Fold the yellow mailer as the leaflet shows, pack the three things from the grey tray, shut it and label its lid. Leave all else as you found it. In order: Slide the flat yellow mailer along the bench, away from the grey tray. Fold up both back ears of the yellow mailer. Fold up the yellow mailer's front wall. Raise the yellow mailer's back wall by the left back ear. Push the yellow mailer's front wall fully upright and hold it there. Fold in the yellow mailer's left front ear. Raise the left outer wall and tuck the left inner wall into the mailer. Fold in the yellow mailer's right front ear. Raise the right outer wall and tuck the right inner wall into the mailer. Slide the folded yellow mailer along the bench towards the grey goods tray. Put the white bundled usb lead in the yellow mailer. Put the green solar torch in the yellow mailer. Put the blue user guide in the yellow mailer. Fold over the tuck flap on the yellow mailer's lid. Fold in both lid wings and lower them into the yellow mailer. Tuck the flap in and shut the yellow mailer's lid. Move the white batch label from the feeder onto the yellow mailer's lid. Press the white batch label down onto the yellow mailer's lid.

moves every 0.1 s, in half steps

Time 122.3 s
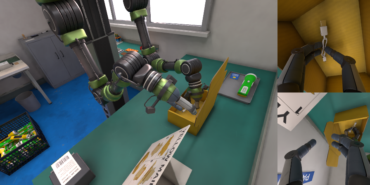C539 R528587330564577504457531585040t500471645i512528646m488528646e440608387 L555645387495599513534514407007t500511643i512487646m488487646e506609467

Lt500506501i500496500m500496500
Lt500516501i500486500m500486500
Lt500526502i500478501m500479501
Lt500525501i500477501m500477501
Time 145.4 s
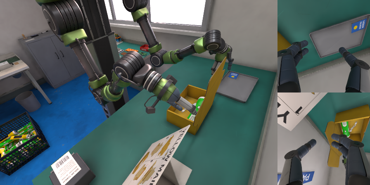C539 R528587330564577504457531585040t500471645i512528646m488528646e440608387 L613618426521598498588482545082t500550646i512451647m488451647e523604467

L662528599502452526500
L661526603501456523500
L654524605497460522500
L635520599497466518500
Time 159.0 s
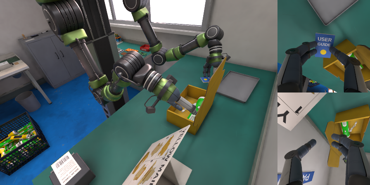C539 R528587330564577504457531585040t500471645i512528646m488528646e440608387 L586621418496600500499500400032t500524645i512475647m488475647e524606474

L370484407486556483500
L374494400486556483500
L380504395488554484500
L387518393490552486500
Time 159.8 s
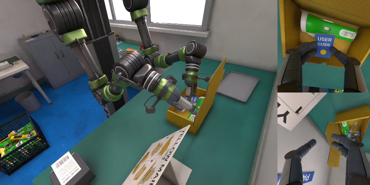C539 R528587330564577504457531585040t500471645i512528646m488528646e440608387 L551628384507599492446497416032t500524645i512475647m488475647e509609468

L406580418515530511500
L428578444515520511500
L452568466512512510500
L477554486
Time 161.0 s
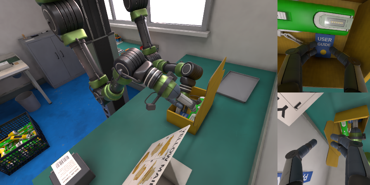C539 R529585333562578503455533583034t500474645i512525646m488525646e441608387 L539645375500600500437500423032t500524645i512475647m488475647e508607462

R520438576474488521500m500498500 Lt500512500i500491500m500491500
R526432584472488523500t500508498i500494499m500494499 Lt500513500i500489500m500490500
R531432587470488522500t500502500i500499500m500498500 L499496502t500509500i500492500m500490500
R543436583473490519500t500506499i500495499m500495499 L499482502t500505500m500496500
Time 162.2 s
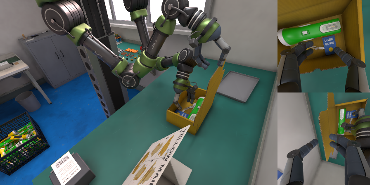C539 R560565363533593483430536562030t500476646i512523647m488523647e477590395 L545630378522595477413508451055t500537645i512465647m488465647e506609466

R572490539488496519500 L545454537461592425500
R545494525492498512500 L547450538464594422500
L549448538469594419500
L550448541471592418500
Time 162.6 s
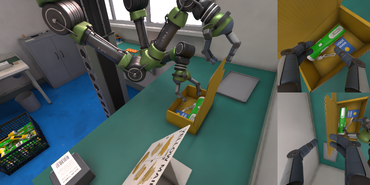C539 R567564367526594479427534560030t500476646i512523647m488523647e485584399 L553622384538573444409542494055t500537645i512465647m488465647e502612477

L552448541474592416500
L551448543476590415500
L551446545479590412500
L552446548483590409500
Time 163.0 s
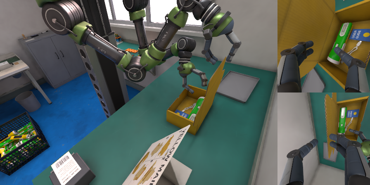C539 R568564367526594479427534560030t500476646i512523647m488523647e485584399 L561614389533550420437575521055t500537645i512465647m488465647e499613484

L551446550485588407500
L551448550490586405500
L550448549493582401500
L548450549498580399500
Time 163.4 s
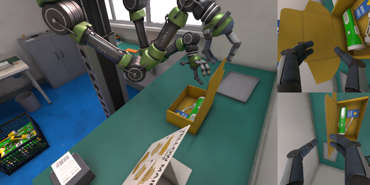C539 R568564367526594479427534560030t500476646i512523647m488523647e485584399 L570605397509531405503595531055t500537645i512465647m488465647e501613485

L546452548503576396500
L545454543510572394500
L546456540515568393500
L547458536519566393500
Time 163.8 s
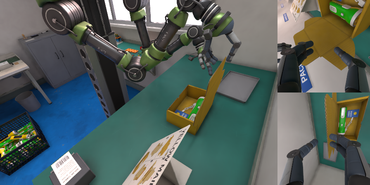C539 R568564367526594479427534560030t500476646i512523647m488523647e485584399 L577597404489536407564574522055t500537645i512465647m488465647e506612484

L551458533522564391500
L554458529526560391500
L554460528530558390500
L557460524537554390500
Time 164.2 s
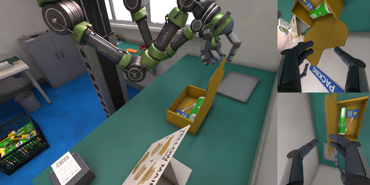C539 R568564367526594479427534560030t500476646i512523647m488523647e485584399 L586592409487557419597522500055t500537645i512465647m488465647e513610482

L558462522540552393500
L553468519537544403500
L544474514532536420500
L527482508521524448500
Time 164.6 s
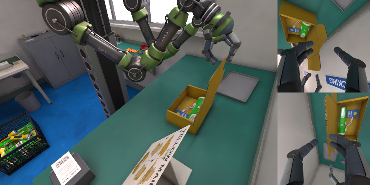C539 R568564367526594479427534560030t500476646i512523647m488523647e485584399 L595587413503575433594475476055t500537645i512465647m488465647e518609480

L513488504513512473500
hold
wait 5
R498498499
R499498497
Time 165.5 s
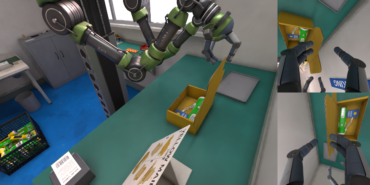C539 R568564367526594479427534560030t500476646i512523647m488523647e485584399 L596587413506577436591469472055t500537645i512465647m488465647e519608479

hold
hold
hold
hold
R497506501 Lt500495500i500505500m500505500
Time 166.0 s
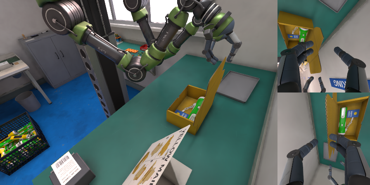C539 R568564367526594479427534560030t500476646i512523647m488523647e485584399 L596587413506577436591469472055t500537645i512465647m488465647e519608479

R497516501501500503500
R499530504503500503500 Lt500495500i500505500m500505500
R501538504505500506500 Lt500499500i500501500m500501500
R501542504505500506500 Lt500494499i500505499m500505499
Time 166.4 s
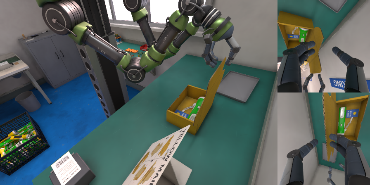C539 R568569368524595480427531560030t500476646i512523647m488523647e484585399 L596587413506577436591469472045t500532645i512470647m488469647e519608479

R501542504505500506500 Lt500497500i500502500m500503500
R501540504505500506500 Lt500495499i500504499m500505499
R501532503 Lt500501500i500500501m500500501
R499520502 Lt500501500m500499500
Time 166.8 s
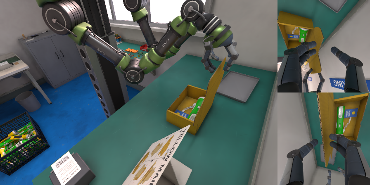C539 R569575368522596482426528561030t500476646i512523647m488523647e482586399 L596587413506577436591469472039t500528645i512472647m488472647e519608479

Li500499500m500499500
hold
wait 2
Rt500505500i500495500m500494500
hold
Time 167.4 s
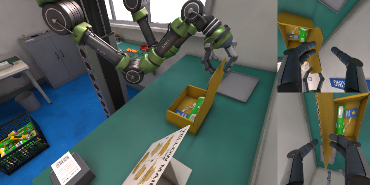C539 R569576368521596482426528561028t500477646i512522647m488522647e482587399 L596587413506577436591469472040t500529645i512472646m488472646e519608479

Rt500505500i500495500
Rt500505500i500494500m500494500
Rt500505500i500495500m500494500
Rt500505500i500495500m500494500
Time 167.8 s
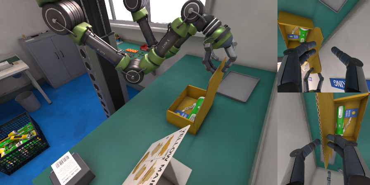C539 R569576368521596482426528561017t500482646i512517647m488516647e482587399 L596587413506577436591469472040t500529645i512472646m488472646e519608479

Rt500505500i500494500m500494500
Rt500505500i500494500m500494500
Rt500505500i500494500m500494500
Rt500505500i500494500m500493500
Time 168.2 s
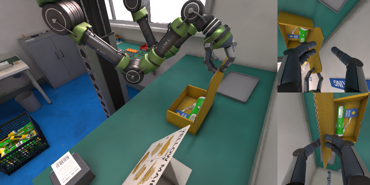C539 R569576368521596482426528561003t500489646i512509647m488509647e482587399 L596587413506577436591469472040t500529645i512472646m488472646e519608479

Rt500503500i500495500m500498499
Rt500504498i500497498m500496498
R496500499t500508496i500495497m500493496
Rt500511494i500493496m500491496
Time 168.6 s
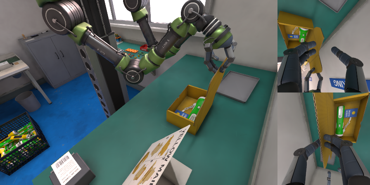C539 R569576368521596482426528561000t500490645i512508647m488507647e482587399 L596587413506577436591469472040t500529645i512472646m488472646e519608479

Ri500492496
Rt500511495m500491496
hold
Ri500492497
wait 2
R496498501499500497500
R492498504494500492500
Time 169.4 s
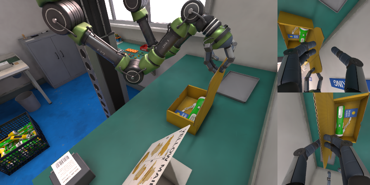C539 R569576368522596482426528561000t500491645i512507647m488507647e482587399 L596587413506577436591469472040t500529645i512472646m488472646e519608479

R486500510486500483500
R476502518475500471500
R469504524468500461500 L496498501
R464506527464500455500
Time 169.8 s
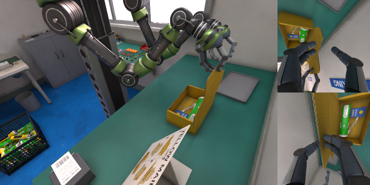C539 R566576371536589471431546556000t500490645i512507646m488507647e474594403 L596587413506577436591469472040t500529645i512472646m488472646e519608479

R464508527462500453500
R464512527461500452500
R465516525461502452500
R467518525459500451500
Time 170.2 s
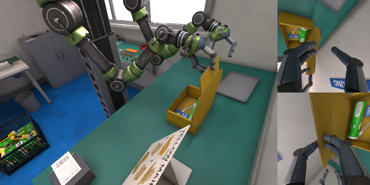C539 R561578374556569454447573544001t500489646i512507646m488507646e456605409 L596587413506577436591469472040t500529645i512472646m488472646e519608479

R468522523459500451500
R468524523459500451500i500494497m500493497
R468528521461500452500
R470534522458500453500
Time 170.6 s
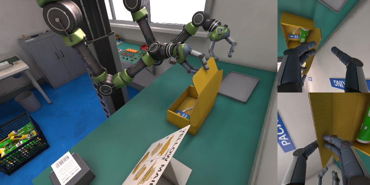C539 R557580377570541442469591527002t500488646i512507646m488507646e437612411 L596587413506577436591469472040t500529645i512472646m488472646e519608479

R474540521460498454500
R477550520459498456500
R485558514466498462500
R494570506475498471500
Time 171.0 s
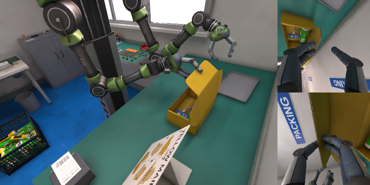C539 R554586380576512436491599508000t500489646i512505645m488505646e426613410 L596586413506577436591469472040t500529645i512472646m488472646e519608479

R506578495i500496499m500495499
R517582486495498494500
R518570483
R514546488501500503500
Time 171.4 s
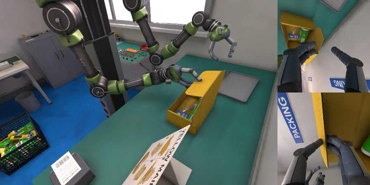C539 R556597379577506437496600504000t500491645i512507646m488507647e425614410 L596587413506577436591469472040t500529645i512472646m488472646e519608479

Rt500511495i500493497m500492496
hold
R501506498
hold
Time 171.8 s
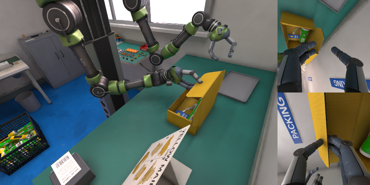C539 R556599378577506437495600504000t500492644i512507647m488507647e426613410 L596587413507577436591469472040t500529645i512472646m488472646e519608479

Rt500508497i500494498m500493497
Rt500503499i500498499m500498499 L500500500
Rt500499500i500501500m500501500 L501502498
Rt500498500i500502500m500502500 L501506498
R500502500t500497500i500503500m500503500 L501508496
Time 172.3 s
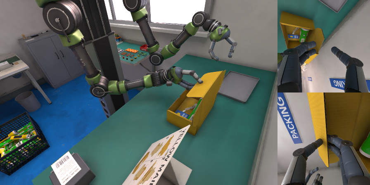C539 R557599378577506437495600504002t500489645i512509647m488509647e426613410 L597587413507577436591469472040t500529645i512472646m488472646e519608479

R495496503t500497500i500505500m500505500 L499508496
R489488507t500488500i500513500m500513500 L499508496
R483476514t500480499i500517499m500518499 L499508496
R478466518t500479499i500515500 L501508496
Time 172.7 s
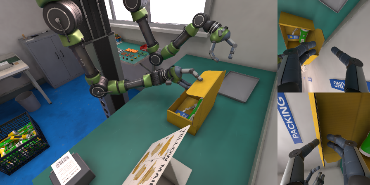C539 R556598379577507437495600505025t500476645i512519647m488519647e425614410 L597589412506577436591469472040t500529645i512472646m488472646e518609479

R466460527t500484499i500509500 L501508496
R455456530503500499500t500491499m500504500 L501508496
R445458522513504498500m500501500 L499506496
R437460506530506497500t500502500 L499504497
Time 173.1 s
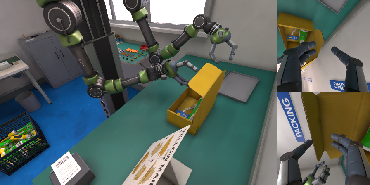C539 R550592383577508437495600506050t500460644i512527647m488528647e420614410 L598590412506577436591469472040t500529645i512472646m488472646e518609479

R434464477551512497500t500509501 L499502497
R432470456567514500500t500510501 L498502499500502500500
R432472437577514503500 L498500499
R430476428582512507500
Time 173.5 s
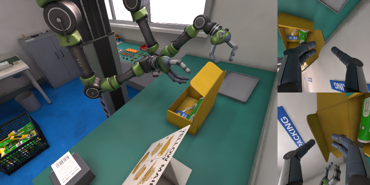C539 R539587377573528437497593537041t500469645i512528647m488528647e416614410 L598591411506577436591469471040t500529645i512472646m488472646e518609479

R429476413582510513500
R433478399582504519500
R452488386574492525500
R473502374567478527500
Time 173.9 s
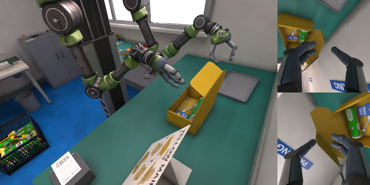C539 R529585362566559454492567574040t500470645i512528647m488528647e421614409 L598591411506577436590469471040t500529645i512472646m488472646e518609479

R498514367560464523500
R514522362553454519500
R520524368543452511500
R518520382532454504500
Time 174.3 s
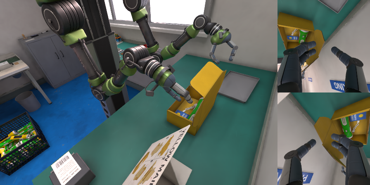C539 R531589341564576489467539586040t500470645i512528647m488528647e436611397 L598591411506577436591469471040t500529645i512472646m488472646e518609479

R511514418521464498500
R504506453
hold
hold
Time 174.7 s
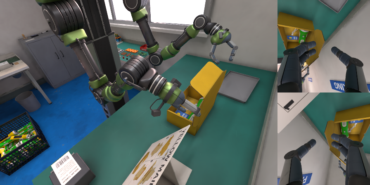C539 R532591331564576506454531583040t500470645i512528647m488528647e440609388 L598591411506577436590469471040t500529645i512472646m488472646e518609480

R499498502
hold
hold
hold
R499498504
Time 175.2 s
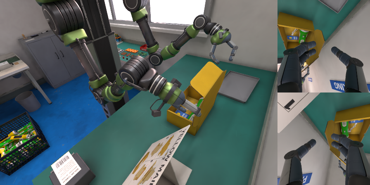C539 R532591331564576506454531583040t500470645i512528647m488528647e440608388 L598591411506577436590469471040t500529645i512472646m488472646e518609479

L500500500
hold
R499500502
hold
L497498501
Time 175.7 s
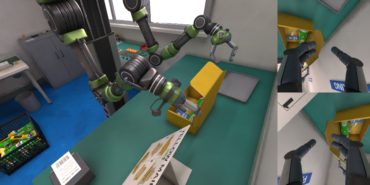C539 R533591331564576506454531583040t500470645i512528647m488528647e440609388 L598591411506577436590469471040t500529645i512472646m488472646e518609479

hold
R500502500t500504500i500495500m500495500 L498500499t500496500i500504500m500505500
R508512502 L499512491
R518524503t500504500i500495500m500495500 L498524480i500504500
R526536510t500501500i500499500m500499500 L494536473500498500500i500501500m500500501
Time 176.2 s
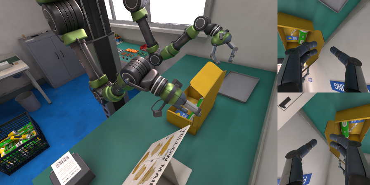C539 R534592332564576506454531583032t500474645i512523647m488524647e440609389 L598592410506577436590469471033t500526645i512475646m488476646e518609479

R529544515502502501500t500505499i500496499m500496499 L489544467t500494499i500504499m500504499
R529548520t500500501i500499500m500499500 L485548468t500500501i500499500m500501500
R527548521502504501500t500505499i500495499m500496499 L482546469499498502500t500494498i500505499m500506498
R523542520t500499500i500500501m500501500 L485542474t500501501i500499501m500499501
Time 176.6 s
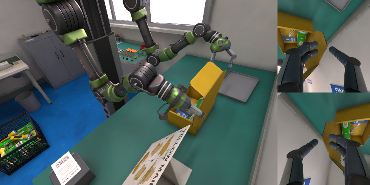C539 R539600334564577507455530584028t500476645i512521646m488522646e439609391 L596600405506577436591469472028t500523645i512477646m488478646e513610480

R518532516t500501500i500501500 L488534479499498502500t500495499i500503500m500504500
R511518512m500501501 L492520487t500492498i500506499m500506499
Lt500501500i500501500m500499500
Lt500504501
